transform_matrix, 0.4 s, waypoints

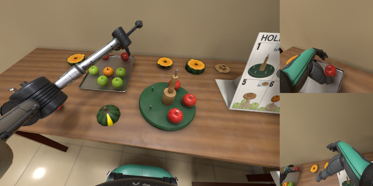R 517 -350 449, 33 71 -62, 91 -40 2, 96, tips 15 -12 123, 21 106 124, 4 106 125, -13 107 122, -28 104 102. L 729 141 89, 45 -14 -88, -68 -69 -23, 70, tips 15 -4 125, 24 -90 126, 6 -89 126, -10 -41 66, -22 -39 59. Base. Head 4 44. Camera 134 5 432, 62 5 -78, 7 -100 -1
right matrix: 0.235 0.915 0.329 0.517 0.578 -0.404 0.709 -0.350 0.781 0.023 -0.624 0.449; gripper: 0.096; thumb: 0.015 -0.012 0.123; index: 0.021 0.106 0.124; middle: 0.004 0.106 0.125; ring: -0.013 0.107 0.122; little: -0.028 0.104 0.102
left matrix: 0.579 -0.681 0.448 0.729 -0.705 -0.694 -0.143 0.141 0.408 -0.233 -0.882 0.089; gripper: 0.070; thumb: 0.015 -0.004 0.125; index: 0.024 -0.090 0.126; middle: 0.006 -0.089 0.126; ring: -0.010 -0.041 0.066; little: -0.022 -0.039 0.059
base: 0.000 0.000 0.000
head: 0.069 0.774

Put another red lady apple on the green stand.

right matrix: 0.235 0.915 0.329 0.517 0.578 -0.403 0.709 -0.350 0.781 0.024 -0.624 0.449
left matrix: 0.618 -0.642 0.455 0.735 -0.671 -0.731 -0.121 0.148 0.410 -0.231 -0.882 0.087; little: -0.021 -0.039 0.059
